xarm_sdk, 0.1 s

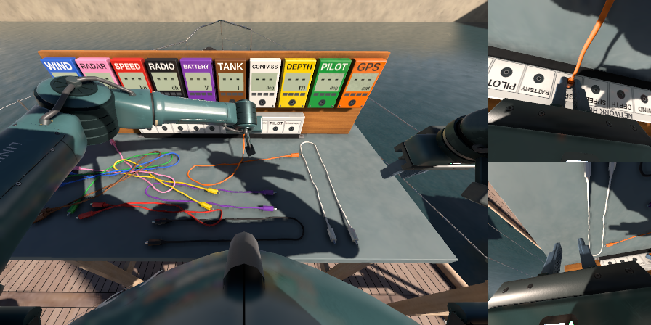R 360 -332 149, 35 -1 -94, 0 100 -1, 31. L 643 1 59, 70 1 -71, 0 100 1, 13. Base. Head 0 46. Camera 108 1 440, 70 0 -72, 0 -100 0
right.set_servo_cartesian([360.5, -332.2, 148.5, -179.6, 20.3, -179.8])
right.set_gripper_position(239)
left.set_servo_cartesian([642.7, 1.2, 59.0, 179.3, 44.7, 179.5])
left.set_gripper_position(99)
base.move(0.0, 0.0, 0.0)
head.move(0.0, 45.9)

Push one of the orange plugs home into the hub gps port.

right.set_servo_cartesian([361.9, -332.6, 147.6, -179.6, 20.2, -179.8])
left.set_servo_cartesian([647.6, 0.3, 58.9, 179.7, 45.7, 179.4])
left.set_gripper_position(0)
base.move(0.1, -0.1, 0.0)
